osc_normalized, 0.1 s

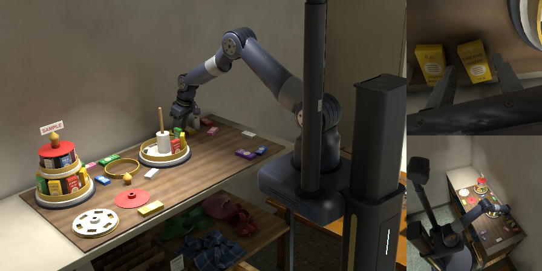R 717 116 54, 29 10 -95, -33 94 0, 50. Base. Camera -925 1080 890, 76 -50 -42, -57 -82 -6

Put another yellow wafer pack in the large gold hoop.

[0.000, 0.000, -0.032, 0.000, 0.000, 0.000, 0.09, 0.000, 0.000, 0.000]
